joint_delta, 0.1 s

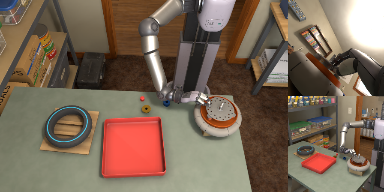R joints 95 40 38 80 66 -68 -152, 548 -56 128, 32 85 -42, 15 39 91, 0, tips 12 32 104, 19 44 104, 5 45 105, -8 34 51. Torso joints 831. Base. Camera 1129 -301 984, -58 -3 -81, -5 100 0

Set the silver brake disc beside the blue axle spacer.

R459493529471515446491500t502518492i498491496m499490495r500500499
